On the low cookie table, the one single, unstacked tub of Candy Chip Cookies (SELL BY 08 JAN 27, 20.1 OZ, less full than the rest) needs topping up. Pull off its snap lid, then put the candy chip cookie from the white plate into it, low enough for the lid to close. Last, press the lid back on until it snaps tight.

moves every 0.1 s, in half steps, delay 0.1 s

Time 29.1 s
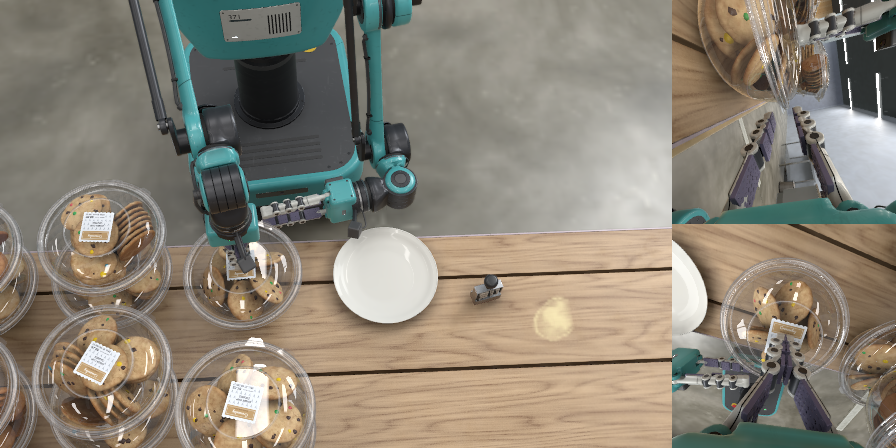C562 R456825403500600500401500486000e431725499 L469838433403500475500400500028e519760500

R500524500
R500526500
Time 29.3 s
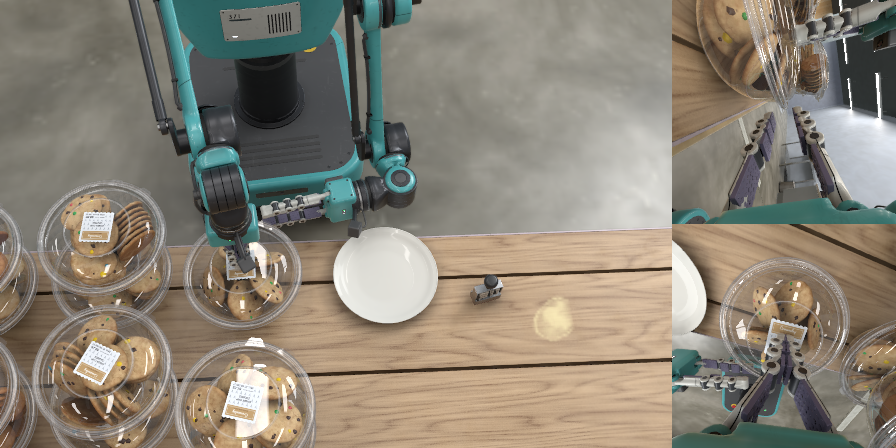C562 R456825403500600500401500486000e431725499 L469838434403500475500400500028e519760500

hold
hold
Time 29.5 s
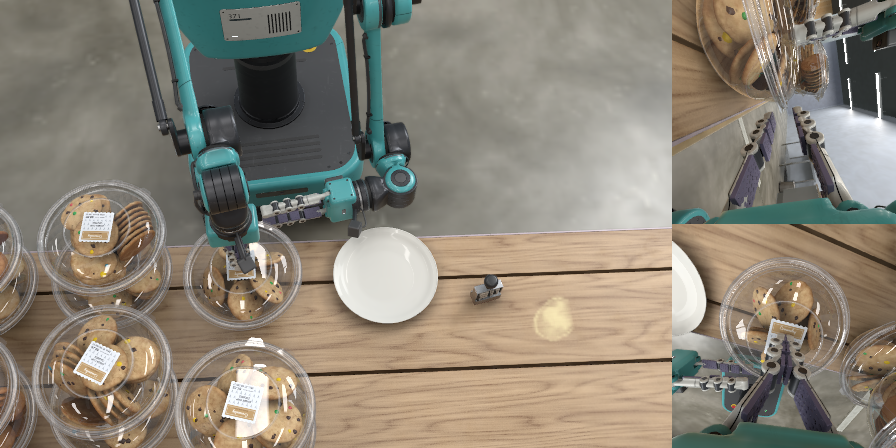C562 R456825403500600500401500486000e431725499 L469838434403500475500400500028e519760500

R500506500 L518500503
R500486502500500500540 L535496508500500500540
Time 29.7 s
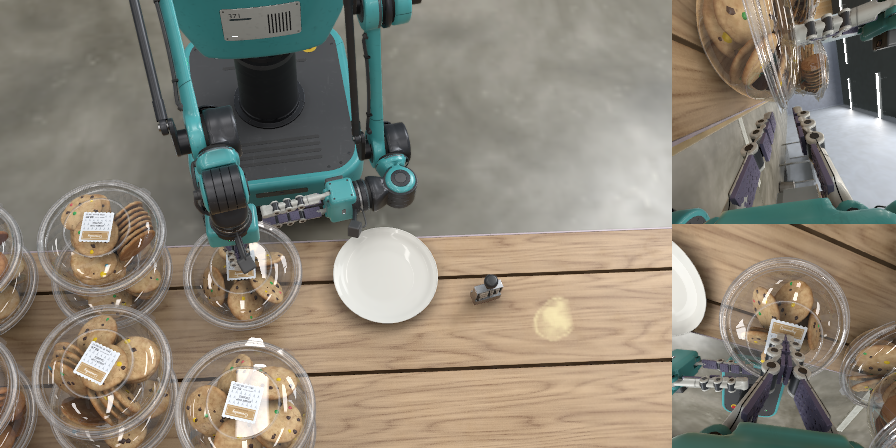C562 R456825403500600500401500486000e431726499 L469838434403500475500400500028e519760500

R499460508500500500540 L554484514500500500540
R497432516500500500540 L560464517500500500540
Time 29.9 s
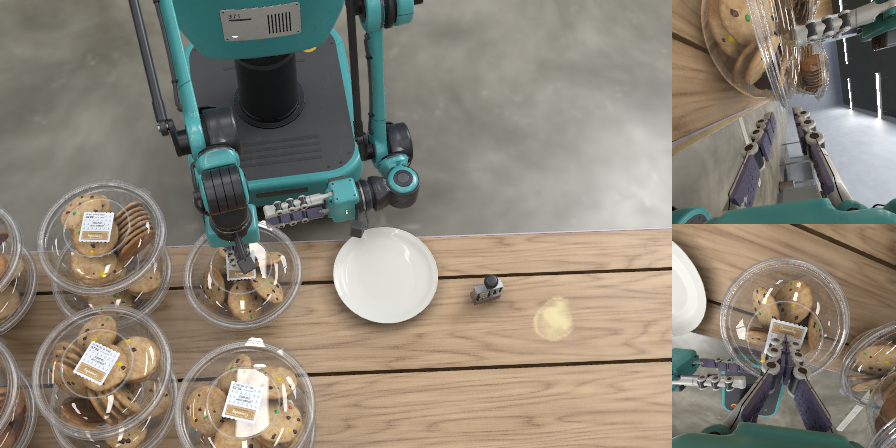C562 R456825403500600500401500486000e431725499 L471839434403500475500400500029e520760500

R493406529500500500540 L562436519500500500537
R489392539500500500540 L560418519
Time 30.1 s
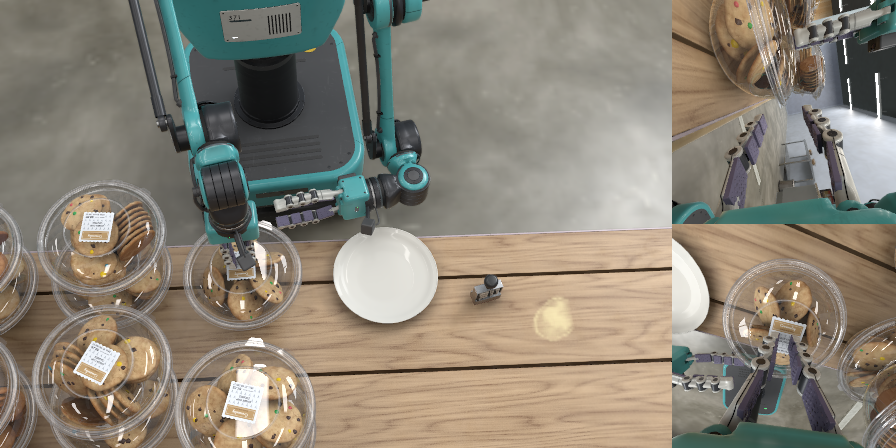C562 R456818404500600500401500486042e430720503 L478835435403500475500400500068e525756502

R486386544500500500534 L552420515
R488388545 L538436513
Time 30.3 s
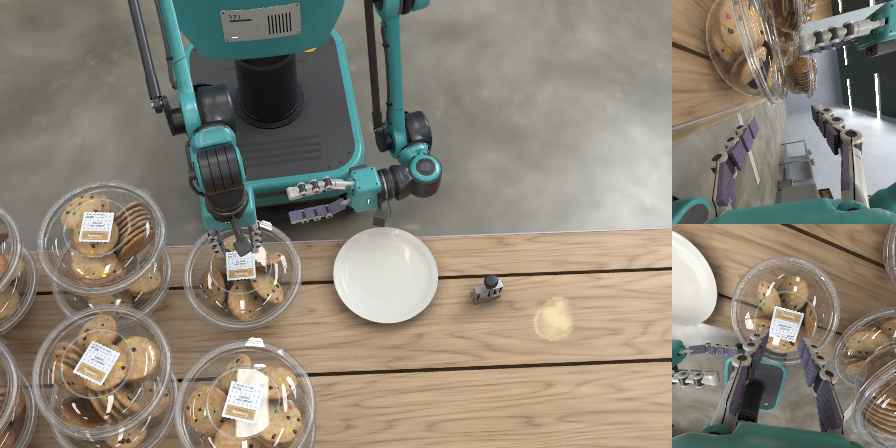C562 R456812407500600500401500486045e429717505 L482830436403500475500400500081e527752503

R489408539 L521460506
R493432529
